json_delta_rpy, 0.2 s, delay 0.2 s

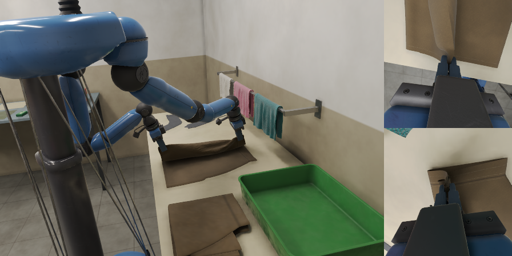R 754 -137 87, 30 0 -95, -55 -82 -17, 8. L 371 44 120, 30 -10 -95, -56 -82 -9, 7. Base. Camera -399 -971 702, 65 67 -36, 70 -71 -7

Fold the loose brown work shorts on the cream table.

{"right": {"position": {"x": 1.6, "y": 1.9, "z": 0.0}, "grip": 0.05}, "left": {"grip": 0.08}, "base": {"forward": -1.2, "left": -1.3, "turn_left": 0.0}}
